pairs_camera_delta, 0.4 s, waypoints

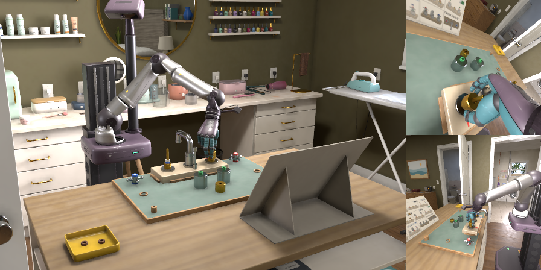R 36 73 1824, 0 96 29, -30 28 -91, 47, tips 15 16 124, 24 78 126, 7 78 125, -10 39 64, -21 39 59. Base. Camera 674, 1 -96 -28

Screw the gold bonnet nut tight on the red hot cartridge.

position x=+0 y=+0 z=+2 rotation rx=-0.1 ry=-53.5 rz=-15.7 grip=-1 thumb thumb_x=+0 thumb_y=+0 thumb_z=+0 index index_x=+0 index_y=+0 index_z=+0 middle middle_x=+0 middle_y=+0 middle_z=+0 ring ring_x=+0 ring_y=+1 ring_z=+2 little little_x=+1 little_y=+0 little_z=+1 | base forward=+0 left=+0 turn_left=+0.0
